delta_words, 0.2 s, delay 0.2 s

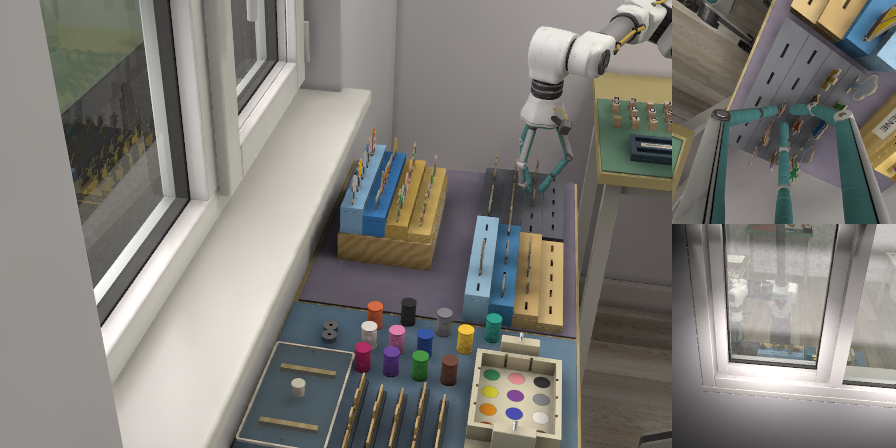R 401 895 1532, 0 100 0, -98 0 21, 22, tips 0 -18 200, 15 8 199, -15 8 199. Base. Camera 937, 0 54 84, 100 0 0

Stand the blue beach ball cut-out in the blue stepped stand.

R down 13 tipaway 0 open 1t500500500i500500500m500500500 B500500500
